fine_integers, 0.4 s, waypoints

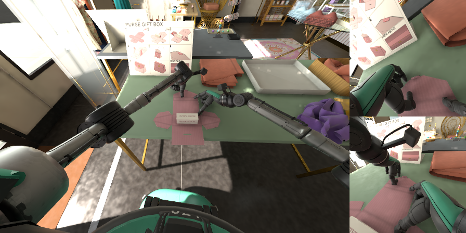R 577 -46 811, -12 67 -73, 98 17 0, 72, tips 16 -13 123, 16 105 124, 6 44 74, -10 41 66, -21 39 60. L 669 56 798, -7 -2 -100, -93 -37 7, 17, tips 17 -24 106, 17 -69 108, 6 -44 74, -10 -40 66, -21 -39 59. Base. Camera 142 11 1269, 60 9 -80, 13 -99 -2
57734,-4577,81065,-16041,-19095,-6245,7228,1600,-1272,12289,1598,10523,12395,626,4390,7419,-976,4066,6577,-2148,3945,5954,66911,5586,79763,25593,-17268,-661,1729,1720,-2407,10633,1721,-6883,10786,640,-4389,7413,-953,-4018,6589,-2149,-3866,5936,0,0,0

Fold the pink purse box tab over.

57629,-4594,80175,-16049,-19082,-6170,7114,1423,-1184,12291,1456,10522,12383,627,4391,7428,-978,4065,6580,-2130,3946,5964,66082,5036,79415,25481,-17281,-760,1791,1722,-2446,10664,1718,-6899,10811,638,-4390,7423,-957,-4019,6590,-2052,-3877,5933,2,-5,1
